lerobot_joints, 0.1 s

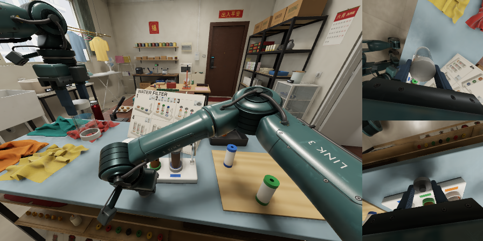R joints 106 -5 -103 101 -95 82 -63, 378 87 52, 34 -7 -94, 20 98 0, 44. L joints 140 35 -125 73 -53 100 116, 494 269 298, 0 0 -100, 100 -4 0, 55. Torso joints 295. Base. Head -5 28. Camera 120 -8 432, 88 -8 -46, -9 -100 0
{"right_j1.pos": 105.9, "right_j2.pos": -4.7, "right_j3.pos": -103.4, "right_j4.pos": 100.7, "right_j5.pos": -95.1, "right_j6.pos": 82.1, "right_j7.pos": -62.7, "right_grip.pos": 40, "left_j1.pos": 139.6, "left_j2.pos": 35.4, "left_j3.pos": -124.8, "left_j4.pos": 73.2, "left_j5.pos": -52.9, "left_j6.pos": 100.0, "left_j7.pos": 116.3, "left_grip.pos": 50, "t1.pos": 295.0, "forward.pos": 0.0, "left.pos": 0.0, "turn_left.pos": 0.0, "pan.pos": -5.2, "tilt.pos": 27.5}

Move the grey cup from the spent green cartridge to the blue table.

{"right_j1.pos": 103.7, "right_j2.pos": -5.4, "right_j3.pos": -105.7, "right_j4.pos": 100.7, "right_j5.pos": -97.6, "right_j6.pos": 80.3, "right_j7.pos": -61.3, "right_grip.pos": 31, "left_j1.pos": 139.6, "left_j2.pos": 35.4, "left_j3.pos": -124.8, "left_j4.pos": 73.2, "left_j5.pos": -52.9, "left_j6.pos": 100.1, "left_j7.pos": 116.3, "left_grip.pos": 41, "t1.pos": 295.1, "forward.pos": -0.1, "left.pos": 0.0, "turn_left.pos": 0.0, "pan.pos": -5.2, "tilt.pos": 27.5}
